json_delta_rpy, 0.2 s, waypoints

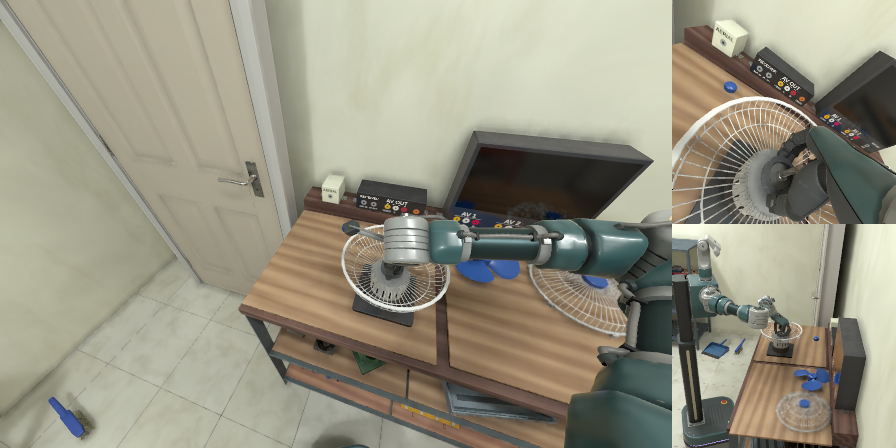R 465 -205 136, 1 0 -100, 84 -55 0, 47, tips 15 13 124, 25 74 125, 7 75 126, -10 43 56, -22 41 51. Base. Camera 137 -16 594, 74 -10 -67, -14 -99 0

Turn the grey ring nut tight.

{"arm": {"position": {"x": -1.8, "y": -0.6, "z": -0.6}, "rotation": {"roll": 0.0, "pitch": 0.1, "yaw": -25.0}, "grip": 0.34, "thumb": {"thumb_x": 1.3, "thumb_y": 17.5, "thumb_z": -2.2}, "index": {"index_x": -1.5, "index_y": -10.1, "index_z": -1.9}, "middle": {"middle_x": -0.9, "middle_y": -11.6, "middle_z": -3.1}, "ring": {"ring_x": -0.2, "ring_y": 0.2, "ring_z": -0.2}, "little": {"little_x": 0.5, "little_y": 0.0, "little_z": -0.1}}, "base": {"forward": 0.0, "left": 0.1, "turn_left": 0.0}}
